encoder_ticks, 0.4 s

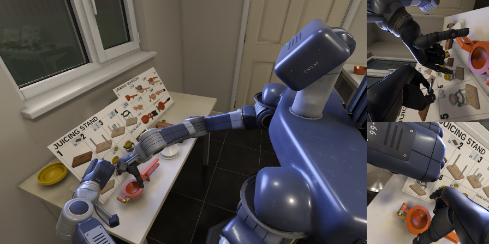R joints -9 71 -61 76 26 -99 78, 534 112 104, 2 12 -99, 98 -17 0, 70, tips 15 -11 123, 15 104 124, 6 44 75, -10 40 66, -22 39 60. L joints 56 70 -75 80 126 -48 -110, 615 159 162, 74 -36 -57, 18 92 -35, 4, tips 17 -34 125, 16 -61 125, 7 -46 63, -10 -43 55, -22 -42 51. Torso joints 418. Base. Camera 165 449 671, 31 -76 -57, -93 -36 -3
1941,2858,1350,2912,2346,926,2935,70,15,-11,123,15,104,124,6,44,75,-10,40,66,-22,39,60,2687,2842,1200,2964,3482,1506,795,4,17,-34,125,16,-61,125,7,-46,63,-10,-43,55,-22,-42,51,418,0,0,2048

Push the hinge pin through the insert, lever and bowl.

1939,2866,1355,2912,2350,918,2932,71,15,-12,123,15,105,124,6,44,75,-10,41,67,-21,40,61,2687,2854,1199,2966,3489,1508,802,0,17,-49,120,18,-46,120,7,-45,62,-10,-43,55,-22,-42,50,402,0,0,2048
